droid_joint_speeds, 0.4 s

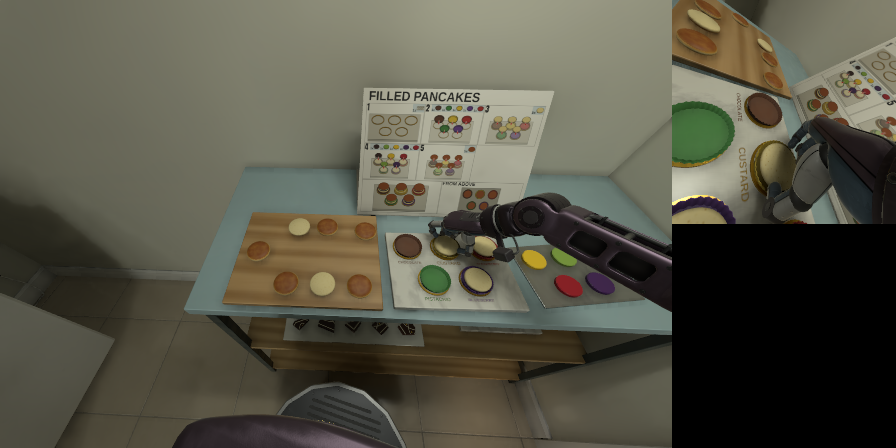R joints 78 52 -92 97 95 -44 -24, 512 -136 25, 0 0 -100, 47 88 0, 32, tips 13 9 91, 13 70 91, 5 38 52, -9 36 47, -18 35 43. Torso joints 641. Base. Camera 125 19 507, 61 18 -77, 28 -96 0

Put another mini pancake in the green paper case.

[0.10, -0.01, 0.00, 0.26, -0.14, -0.07, 0.30, 0.61, 0.000, 0.000, 0.000, 0.001, 0.000, 0.003, 0.000, -0.003, 0.017, 0.002, -0.005, 0.013, -0.001, -0.002, 0.010, 0.000, 0.000, 0.000, 0.000]
